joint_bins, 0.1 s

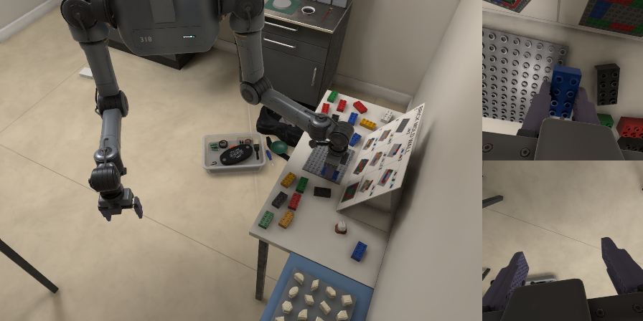R joints 7 0 -6 94 2 -101 4, 469 -206 119, 0 0 -100, 0 -100 0, 94. L joints 1 2 45 91 11 -93 1, 315 545 63, 1 0 -100, 84 -54 1, 30. Torso joints 659. Base. Camera 1117 143 1193, -62 5 -79, 9 100 -1

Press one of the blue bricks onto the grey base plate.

128 128 128 128 128 128 128 255 127 129 133 127 126 128 124 1 128 128 128 128
